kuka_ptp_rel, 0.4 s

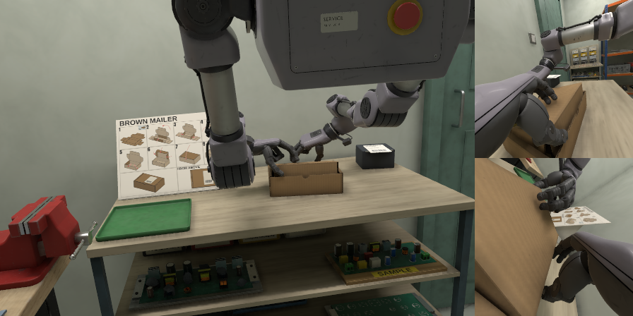R joints 41 -7 50 46 -74 -99, 642 -43 909, 31 24 -92, -4 97 24, 58, tips 15 11 124, 24 84 126, 5 83 125, -11 40 66, -27 38 59. L joints 16 -3 90 60 -83 -38, 503 37 948, -17 -59 -79, -62 69 -38, 61, tips 14 -9 124, 24 -85 125, 5 -85 125, -11 -40 66, -27 -38 59. Torso joints 556. Base. Camera -587 179 1268, 97 2 -25, 0 -100 -8

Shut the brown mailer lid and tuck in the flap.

R: PTP_REL {A1 -2.48, A2 1.45, A3 9.41, A4 1.46, A5 -3.19, A6 5.76}
R: GRIP(40.5)
R: SET_thumb({thumb_x -0.1, thumb_y 10.3, thumb_z 0.0})
R: SET_index({index_x -0.9, index_y -10.0, index_z -0.8})
R: SET_middle({middle_x 0.0, middle_y -9.7, middle_z 0.0})
L: PTP_REL {A1 -3.52, A2 0.24, A3 2.74, A4 0.83, A5 -0.22, A6 -3.39}
L: GRIP(62.7)
L: SET_thumb({thumb_x -0.2, thumb_y 1.3, thumb_z 0.4})
